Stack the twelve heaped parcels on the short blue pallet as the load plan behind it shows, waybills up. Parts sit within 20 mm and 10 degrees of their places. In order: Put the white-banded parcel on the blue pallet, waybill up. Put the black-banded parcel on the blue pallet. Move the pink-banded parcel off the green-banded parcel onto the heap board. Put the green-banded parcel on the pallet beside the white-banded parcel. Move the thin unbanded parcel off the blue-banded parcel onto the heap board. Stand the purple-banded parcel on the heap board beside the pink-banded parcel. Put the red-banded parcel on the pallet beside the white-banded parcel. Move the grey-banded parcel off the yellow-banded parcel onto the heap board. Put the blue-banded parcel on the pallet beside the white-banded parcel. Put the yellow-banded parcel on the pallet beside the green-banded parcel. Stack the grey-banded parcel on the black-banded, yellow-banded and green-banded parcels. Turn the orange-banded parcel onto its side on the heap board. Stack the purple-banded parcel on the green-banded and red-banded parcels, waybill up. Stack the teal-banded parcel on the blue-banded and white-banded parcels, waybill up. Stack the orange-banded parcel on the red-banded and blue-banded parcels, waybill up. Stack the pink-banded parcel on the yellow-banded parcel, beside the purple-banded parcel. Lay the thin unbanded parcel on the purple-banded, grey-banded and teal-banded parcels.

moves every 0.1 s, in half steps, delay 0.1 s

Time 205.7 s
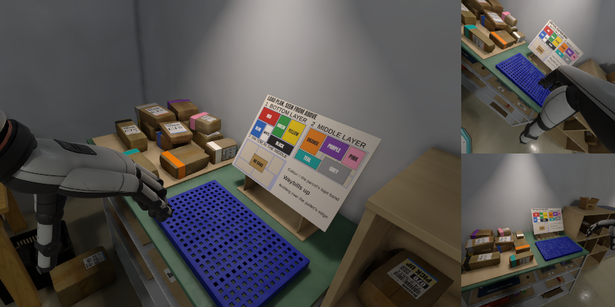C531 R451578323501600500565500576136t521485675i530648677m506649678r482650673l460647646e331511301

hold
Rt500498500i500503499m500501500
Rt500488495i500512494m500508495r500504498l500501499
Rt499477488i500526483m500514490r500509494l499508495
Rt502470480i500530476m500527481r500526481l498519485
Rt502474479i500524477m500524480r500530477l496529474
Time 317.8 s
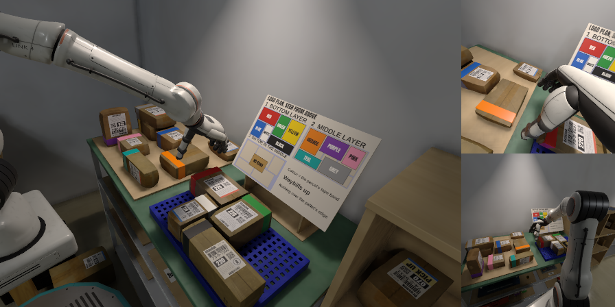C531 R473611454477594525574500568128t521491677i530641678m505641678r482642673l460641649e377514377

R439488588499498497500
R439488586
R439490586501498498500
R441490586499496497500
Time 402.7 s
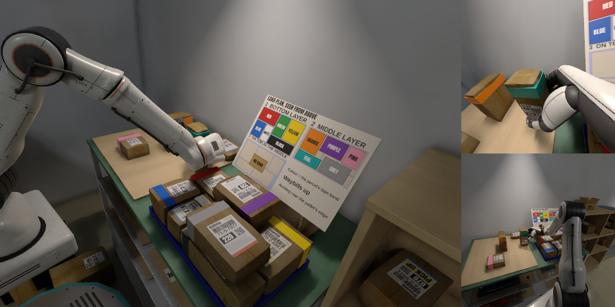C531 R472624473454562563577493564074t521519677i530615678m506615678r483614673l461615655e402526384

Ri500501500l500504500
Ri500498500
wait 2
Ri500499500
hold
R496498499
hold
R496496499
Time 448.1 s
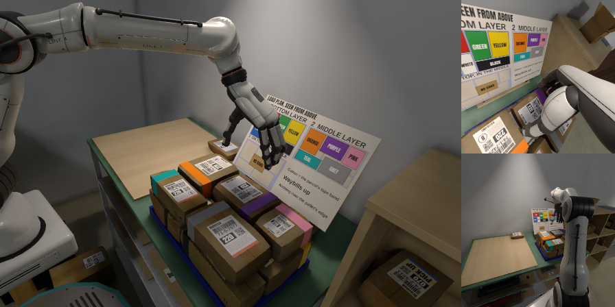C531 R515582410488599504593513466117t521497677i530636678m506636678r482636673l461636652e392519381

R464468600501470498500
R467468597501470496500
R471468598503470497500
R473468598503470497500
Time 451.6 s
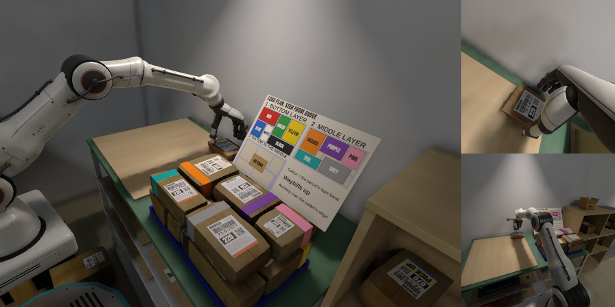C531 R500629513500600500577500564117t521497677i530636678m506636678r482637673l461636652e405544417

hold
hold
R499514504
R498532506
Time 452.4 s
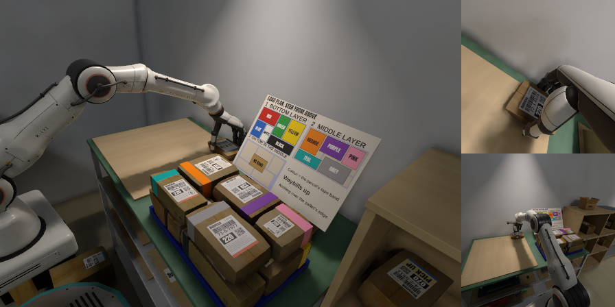C531 R500639514499600500577501564117t521497677i530636678m506636678r482637673l461636652e406547419

R499510497501500498500
hold
hold
Rt500503500i500497500m500497500r500498500l500497501
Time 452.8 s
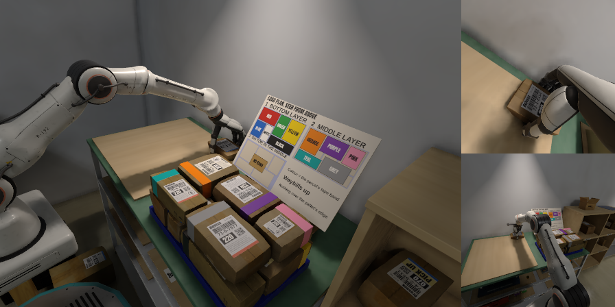C531 R500642514500600500577500564117t521497677i530636678m506636678r482637673l461636652e407548419

Rt500508500i500491500m500492500r500492500l500492503
Rt500512500i500488500m500488500r500489500l500491503
Rt500511500i500489500m500488500r500489500l499495501
Rt500503501i500500501m500502500r500497500l499503499
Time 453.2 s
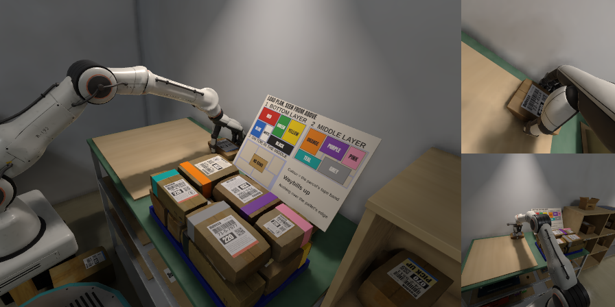C531 R500642514500600500577500564101t522504677i530627678m506627678r482627673l462624656e407548419

Rt500512501i500498501m500503500
Rt500521501i500494501m500501500r500499500
Ri500492500m500497500l500503499
R501496498t499519500i500489500m500495500l500501500
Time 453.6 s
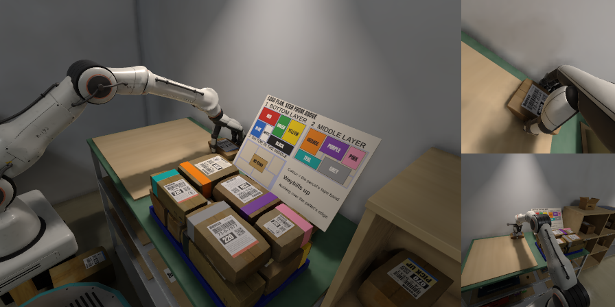C531 R499642514500600500577500564100t522507677i529628679m506628678r482627673l461626655e407548419

R501484498m500495499
R498468499t499518499m500495499l499501500
R498458499i500489500
R498460499r501496500
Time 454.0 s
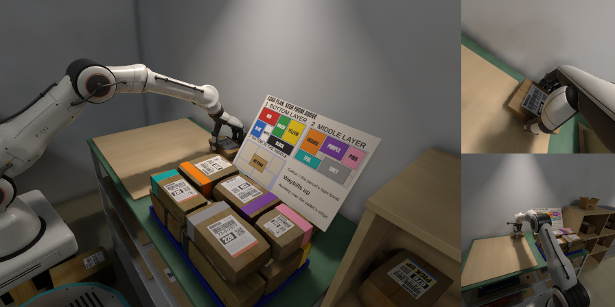C531 R500638514500600500577500564098t522508677i530627678m506627678r482627673l461627655e406547419

R499476497
R499490497
hold
hold
R499472489
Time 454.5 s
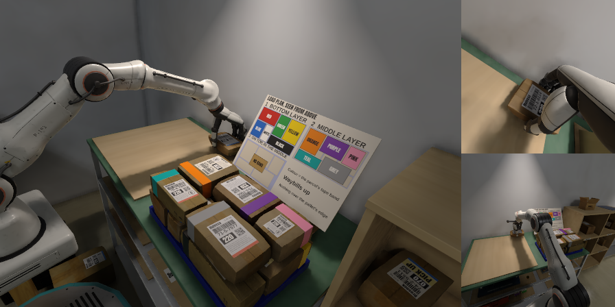C531 R499634514500600500577500564098t522507677i530627678m506627678r482626673l461626655e405546418

R499444477
R500416466
R499406462
R500398460
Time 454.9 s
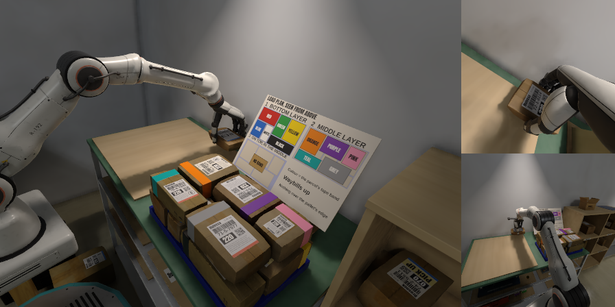C531 R500624510500600500577500564098t522507677i530627678m506627678r482626673l461626655e403541414

R500398460
R500398460
R500398460
R501400458
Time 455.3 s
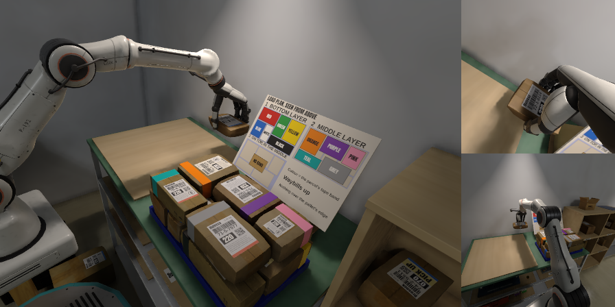C531 R500602502501600500577499564098t522507677i530627678m506627678r482626673l461626655e400533408

R501396458
R498398460
R499402458
R500408446
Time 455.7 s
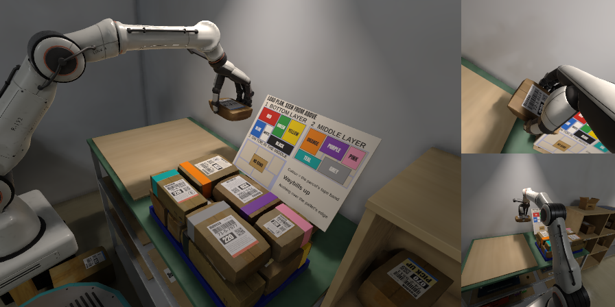C531 R500581493501600500577499564098t522507677i530627678m506627678r482626673l461626655e397529403

R500422433499498502500
R500454414
R500488401
R497510396
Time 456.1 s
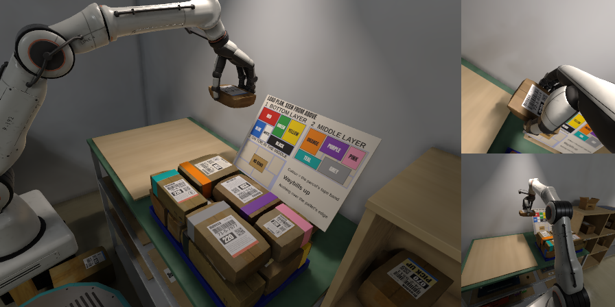C531 R500566479500600500577500564098t522507677i530627678m506627678r482626673l461626655e395525396

R498520394
R499524397
R499526397
R498526399
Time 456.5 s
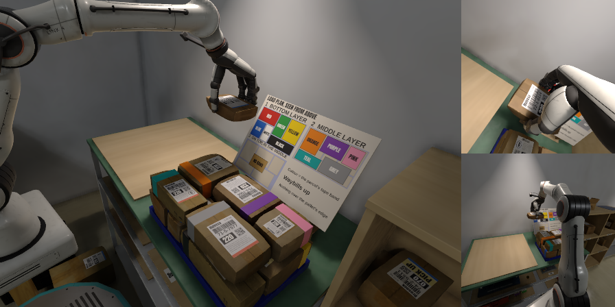C531 R500570457500600500577500564098t522507677i530627678m506627678r482626673l461626655e386518384

R500526395
R499524397
R499524397
R499526397
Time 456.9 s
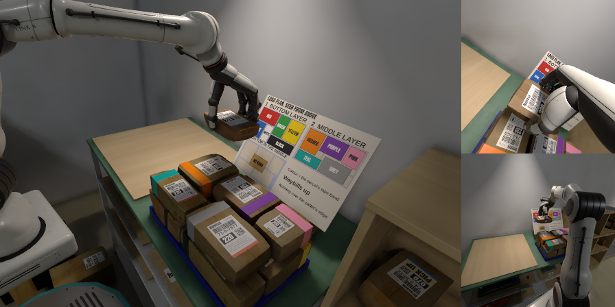C531 R501576434500600500577500564098t522507677i530627678m506627678r482626673l461626655e380515376

R498526399500498500500
R498526399
R499524397
R500524399
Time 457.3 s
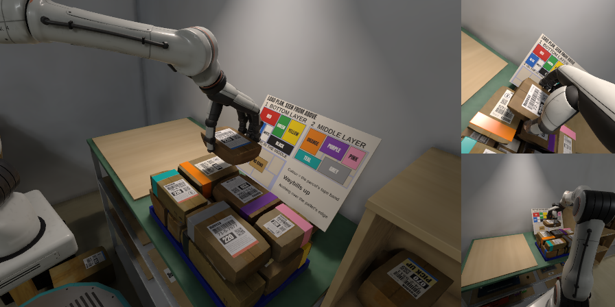C531 R501582412501600501576499565098t522507677i530627678m506627678r482626673l461626655e376513371

R498526401
R499522418
R498516434
R499506464
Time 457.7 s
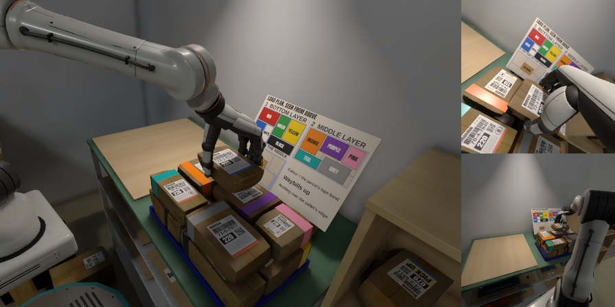C531 R501588391501600501576499565098t522507677i530627678m506627678r482626673l461626655e376513368

hold
hold
hold
hold
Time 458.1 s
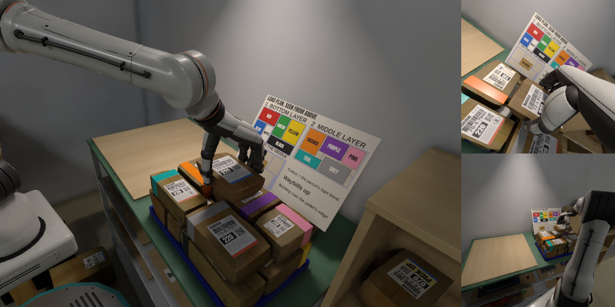C531 R501589387500600500576500565098t522507677i530627678m506627678r482626673l461626655e376513367

hold
R497498503
hold
R497498501
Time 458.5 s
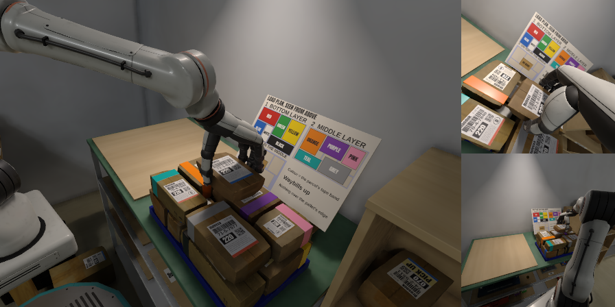C531 R501589387500600500576500565098t522507677i530627678m506627678r482626673l461626655e376513367

hold
hold
R496518499500498500500
R496538499
R496554499500498500500
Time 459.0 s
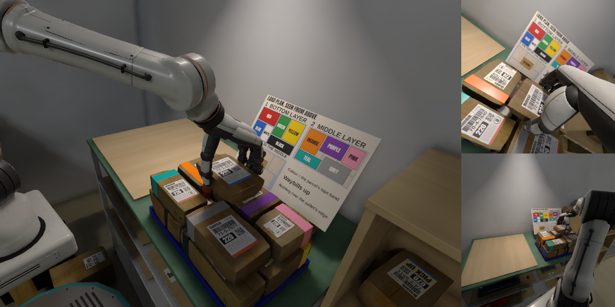C531 R501592387500600500575500566098t522507677i530627678m506627678r482626673l461626655e377513367

R496556499500498500500
R494546498t501518500m501496501r499497500
R496528501t500514500i500493500m500497500r499498500
R497512501t500505500i500497500m500499500r500499500
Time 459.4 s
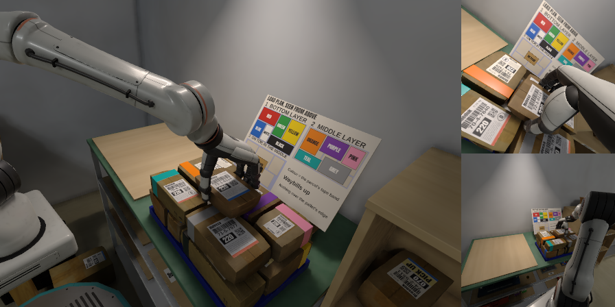C531 R500603387500600500575500566098t522507677i530627678m506627678r482626673l461626655e379514367

Rt500499500i500501500m500500499r501501500
Rt500499500i500501500m500501500r501502500
Rt500499500i500502500m500502500r500502500l500502499
Rt500499500i500502500m500503500r500503500l500503499
Rt499495500i500506500m500506500r500506500l500509497
Rt499492500i500506500m500506500r500508500l500510496
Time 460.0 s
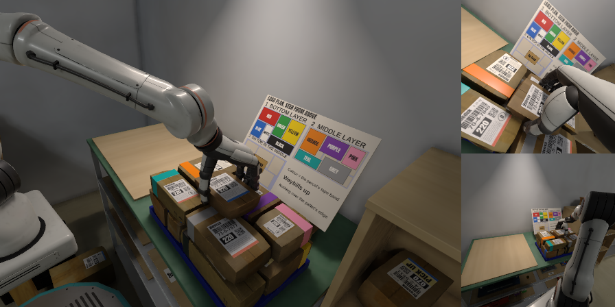C531 R500604387500600500575500566104t522504677i530630678m506629678r482629673l461626655e379514367

R498498499l499509496
Rt500498500m500502500
Rl499505498
hold
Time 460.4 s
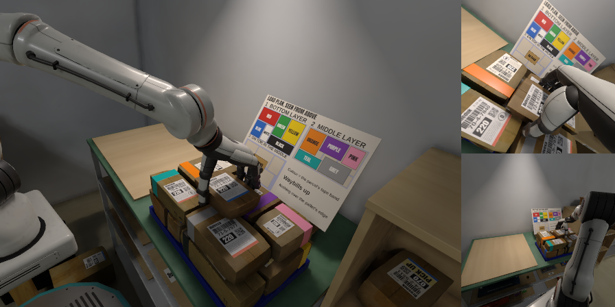C531 R500604387500600500575500566117t521496677i530635678m506635678r482636673l462633653e379514367

hold
R498476499
R496450499
R490426493
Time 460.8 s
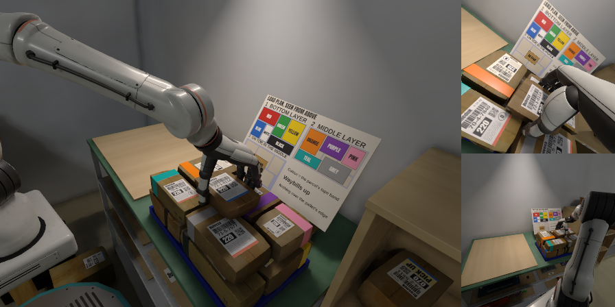C531 R500603387500600500575500566117t521497677i530635678m506636678r482636673l461637651e379514367

R480418485
R465420472
R451428462
R447432456
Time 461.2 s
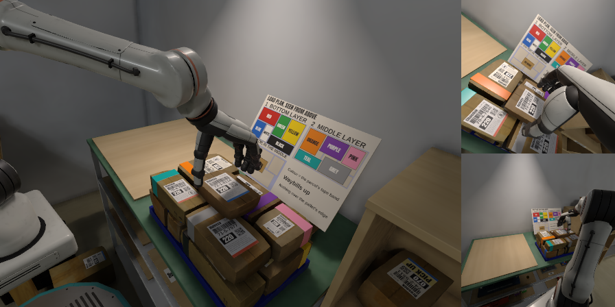C531 R496586383500600500575500566117t521497677i530635678m506636678r482637673l461637651e372512367

R447438456
R455446465
R465460472
R481478486
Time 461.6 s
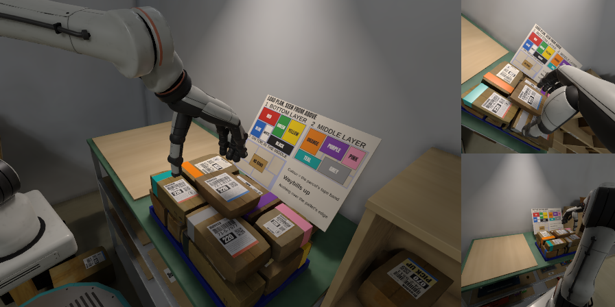C531 R485573374501600500575499566117t521497677i530635678m506636678r482637673l461637651e362511367

R493494496
hold
hold
hold
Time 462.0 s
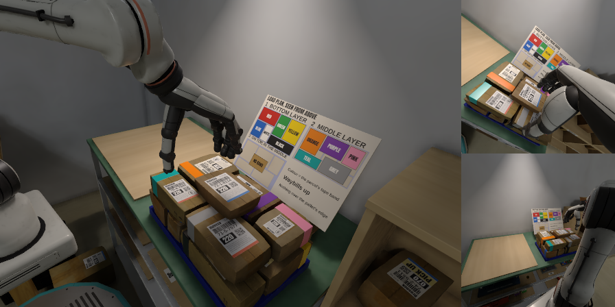C531 R483570372500600500575500566117t521497677i530635678m506636678r482637673l461637651e360511367

hold
hold
R500500500
hold
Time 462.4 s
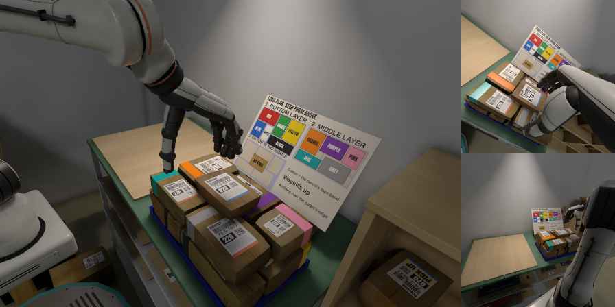C531 R483570372500600500575500566117t521497677i530635678m506636678r482637673l461637651e360511367

hold
hold
hold
hold
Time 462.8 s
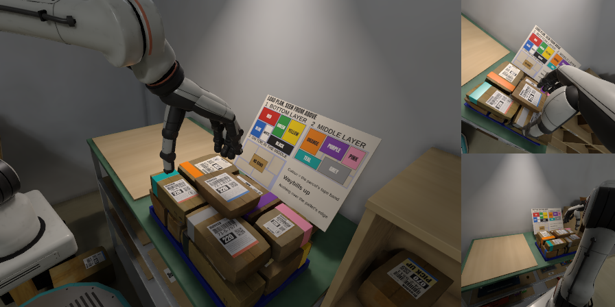C531 R483570372500600500575500566117t521497677i530635678m506636678r482637673l461637651e361511367

done
